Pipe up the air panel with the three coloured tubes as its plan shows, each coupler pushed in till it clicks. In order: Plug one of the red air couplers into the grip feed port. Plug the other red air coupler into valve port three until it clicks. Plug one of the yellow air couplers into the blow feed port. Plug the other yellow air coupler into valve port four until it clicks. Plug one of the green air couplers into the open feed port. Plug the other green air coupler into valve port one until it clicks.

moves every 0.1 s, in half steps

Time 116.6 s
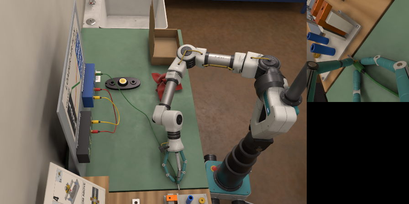C554 R553825375513568428487573567020t500483700i515505699m485506698e564760512

Ri501506501
Ri502507501m498506502
Ri486495498m514495498
Ri485496498m515496498
Ri488497498m512497498
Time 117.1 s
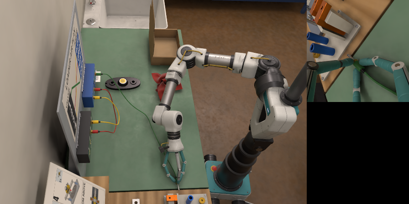C554 R553826375513568428487573567014t500483700i511502699m489502699e564761512

Ri490503498m510503498
hold
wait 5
R505480496500504500500
R503458497500510500500
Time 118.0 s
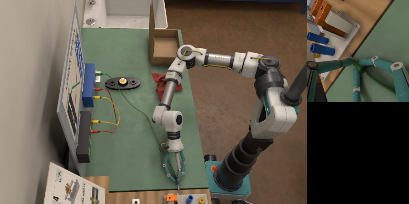C554 R553825375513568428488573567014t500483700i511504699m489504700e564760512

R497426497500518500500
R489404499500528500500e496398514
R477398501503536500500
R464402502503544500500
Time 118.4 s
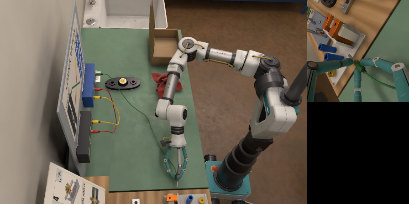C554 R550813375503568427497573568016t500483700i511506700m489506700e563746514

R456408504502548499500
R450412504500550500500
R449414502502550499500
R448414501503550500500
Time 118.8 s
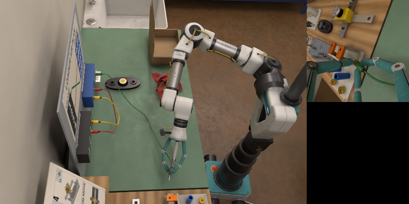C554 R541799376484569429515573567016t500483700i511506700m489506700e565723511

R446416499503550500500
R446418499501552502500e542364447
R445422501500552500500e543380443
R446426499500552500500
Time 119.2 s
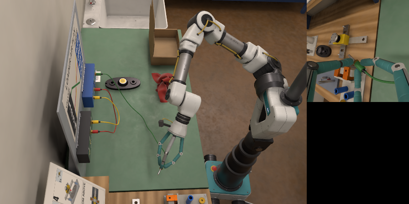C554 R532787377468569435531572562016t500483700i511506700m489506700e570701503

R445432501502552499500
R443436499502552499500
R442442500502552499500
R442446498503552500500
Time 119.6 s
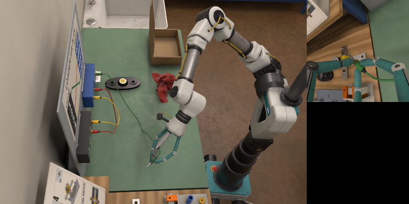C554 R521776378450570449549572550016t500483700i511506700m489506700e576689494

R442448498501552502500e527456428
R441448496501552502500e526462427
R438452496501550502500e520474426
R434456497500550500500e512488426
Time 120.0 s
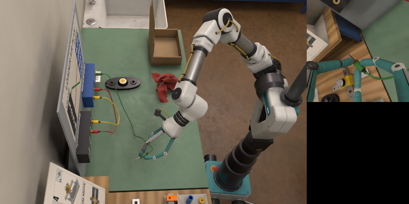C554 R511769379439570463560571536016t500483700i511506700m489506700e580682482

R421464495500546500500e501504425
R413474491500544500500
R406488490500538500500
R403500489501532502500
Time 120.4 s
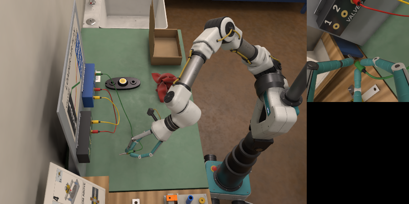C554 R496763380432571482568571518016t500483700i511506700m489506700e580684470

R403506489501528502500
R407508488501524502500
R419508489500520500500
R431508491500516500500
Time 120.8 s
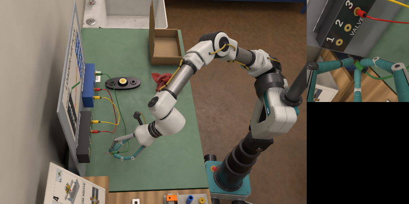C554 R482765379430571491570570510016t500483700i511506700m489506700e575693460

R457504493500512503500
R478502496500506503500
R495498497
hold
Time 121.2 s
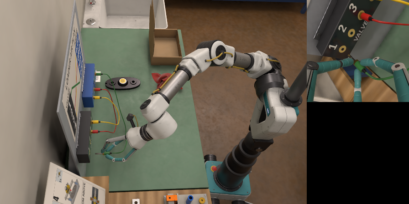C554 R474766378429571495571571505016t500483700i511506700m489506700e574698456

hold
hold
R490492501498500501500
R479488503500502503500
R470488502
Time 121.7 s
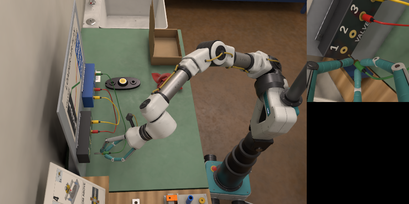C554 R473765379429570495570571505016t500483700i511506700m489506700e573698456

R472492501
R475494498498500501500
R477496499
R477496499
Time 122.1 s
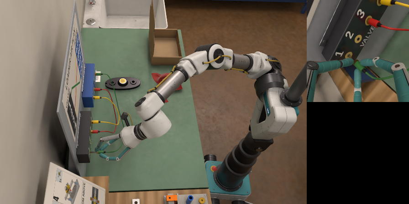C554 R468764379429570495570572504016t500483700i511506700m489506700e572701454

R479498497
hold
R492498499
hold
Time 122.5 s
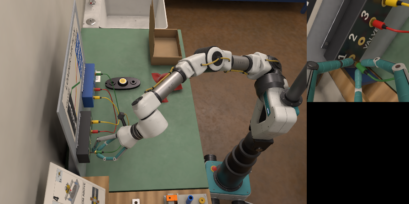C554 R466764379429570495570572504017t500483700i511508700m489508700e571704453

hold
hold
hold
Ri507504500m493504500
Ri510506500m490506500
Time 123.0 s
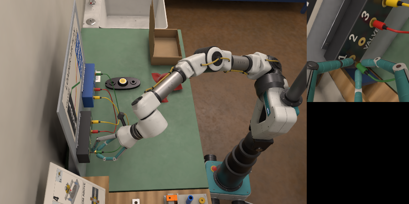C554 R465764379428570495569572504021t500483700i513509700m487509700e571704453

Ri511506500m489506500
R503498497i504502500m496502500
Ri498498500m502498500
Ri496497500m504497500
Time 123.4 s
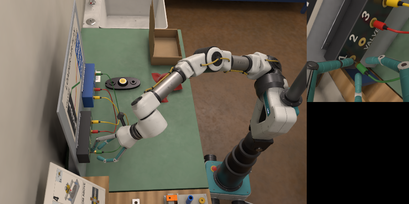C554 R465764379428570495569572504029t500483700i519512700m481512700e571704453

Ri497497500m503497500
hold
hold
R510500499500500506500
R518502500499500514500
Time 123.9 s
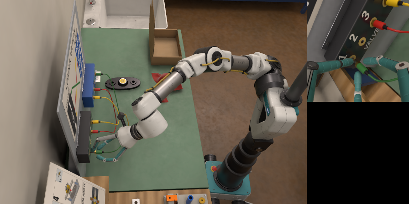C554 R465764379427569495569573504025t500483700i517510700m483510700e571704453

R530504501500500524500e512468516
R537504502499500530500e515464517
R535504501498500528500e511472512
R530504501499500523500e510480505
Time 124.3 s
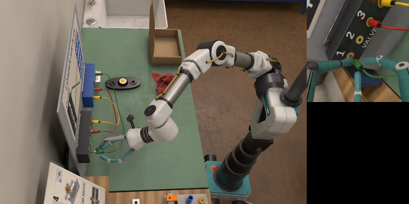C554 R469764379418557495557582504025t500483700i517510700m483510700e574698456

R520502498499500514500e506490500
Re502498499
hold
R504498499501500502500
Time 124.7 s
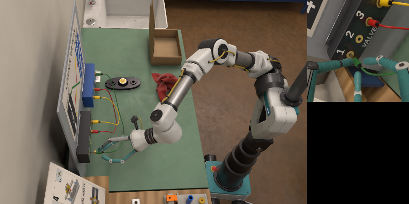C554 R471764379416553494553585503025t500483700i517510700m483510700e575696456

hold
hold
hold
Ri488493498m512493498
hold
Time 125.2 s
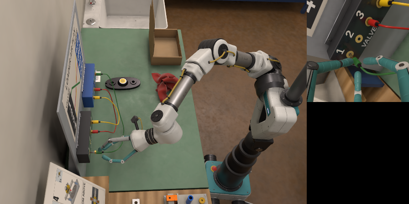C554 R471765379415553495553585504022t500483700i515509700m485509700e575695456

Ri488493498m512493498
Ri493496499m507496499
Ri489494498m511495498
Ri486494497m514494496
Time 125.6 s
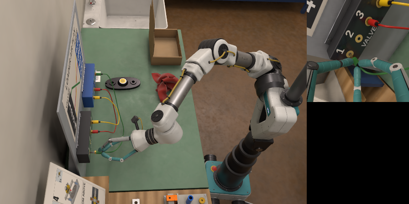C554 R471765379415553495553585504010t500483700i508503699m493503699e575695456

Ri484494495m516494495
Ri480495492m520495492
Ri480497492m521497492
Ri479499492m522499492
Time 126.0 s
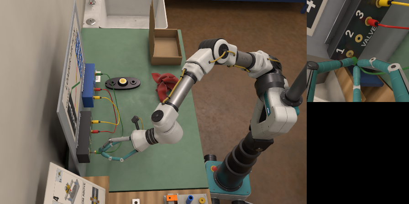C554 R472764379415553495553585504008t500483700i507502700m493501700e575695456

hold
hold
hold
R492496499
R483496499e484524506
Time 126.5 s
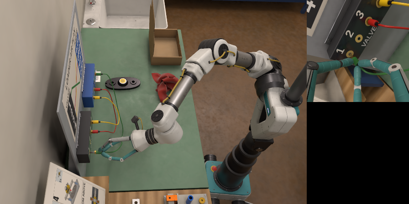C554 R471764379415553495553585504009t500483700i507503700m494503700e575696456

R475496498e480532507
R469496501e477538507
R467496499
R465494499
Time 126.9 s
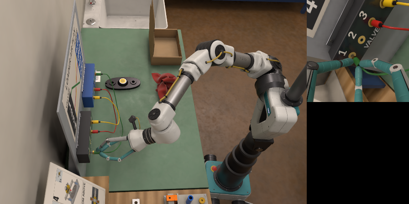C554 R469764378416554494553584504011t500483700i508507700m494506700e572700457

R460496500i478493492m521493492
R457498500i483494494m517494493
R465502499
R479500500m517493494
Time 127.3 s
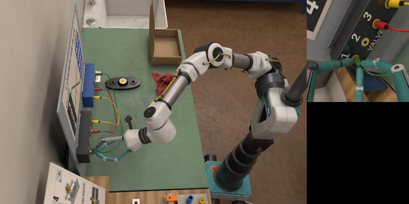C554 R465763378416554494554584504015t500483700i509509700m494509699e571702456

R489502502
R495506504
R503506503
R508506503
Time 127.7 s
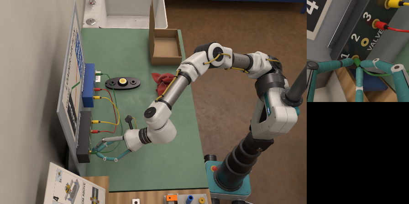C554 R466764378416554494553584504013t500483700i508507700m494507700e571702456

R507504502
hold
Ri484498495m517497494
Ri485498495
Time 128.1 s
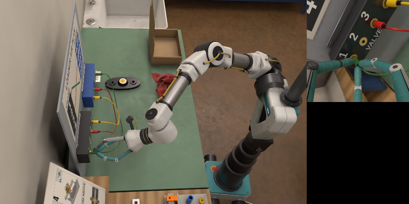C554 R466764378415553494553585504010t500483700i508504700m494504700e572701457

Ri486498495
Ri486497496m517497494
Ri509505500m489506500
Rt500494500i516509500m482510500
Rt500488500i523514499m475514499
Rt500484500i518511500m481511500
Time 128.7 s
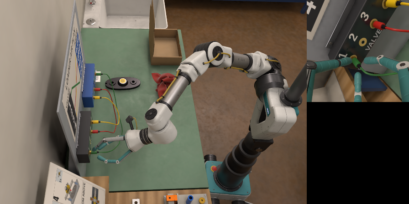C554 R466764379415553495553585504030t500479700i519510700m481511699e572701457

Rt500484500i513508500m487507500
R504498499t500484499i511506500m490506500
Rt500483500i513507500m488507500
Rt500484500i514508500m487508500
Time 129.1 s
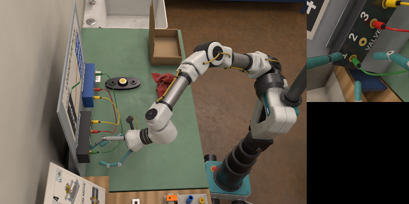C554 R466765379415553495553585504078t500454699i540523699m461523699e572701457

hold
Rt500490500m495503500
Rt500496500
Rt500499500
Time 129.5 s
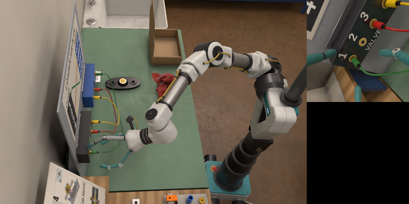C554 R466765379415553495553585504101t500443700i549528700m452528699e572701457

R510490499t500501500
R523478499
R541466501
R564456503
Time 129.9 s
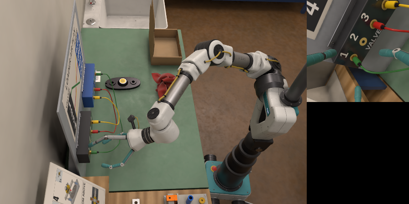C554 R469762379415553494553585504100t500443700i549528700m451528699e573698457

R582454505
R600456505
R609458506
R614460506e544434520
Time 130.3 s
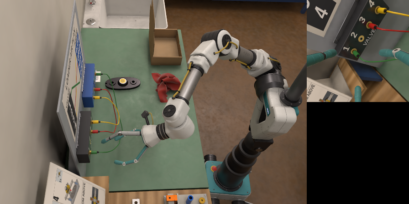C554 R483755380415553494553585504100t500443700i549528700m451528699e578688462

R614460506e547436517
R614462506
R607466507
R592470505
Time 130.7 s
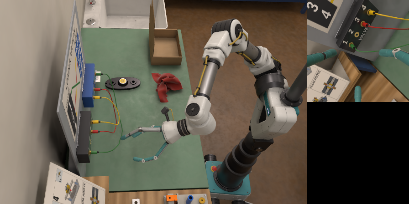C554 R501750381415553494552585504100t500443699i549528700m451528699e586678465

R566478503
hold
hold
R506498498
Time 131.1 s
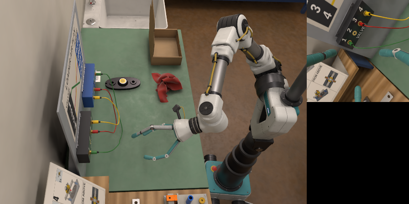C554 R509747382415553494553585504100t500443700i549528700m451528699e589675466

hold
hold
hold
hold
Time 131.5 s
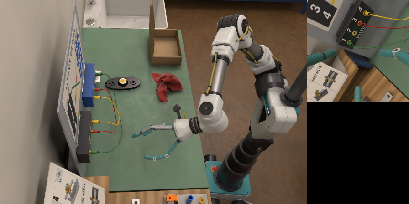C554 R509747382415553495553585504100t500443700i549528700m451528699e589675466

hold
hold
hold
hold
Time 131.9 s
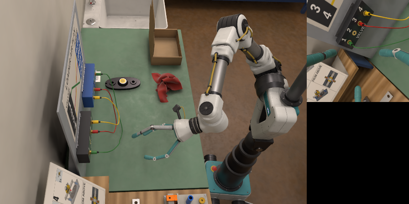C554 R509747382415553495553585504100t500443700i549528700m451528699e589675466

done
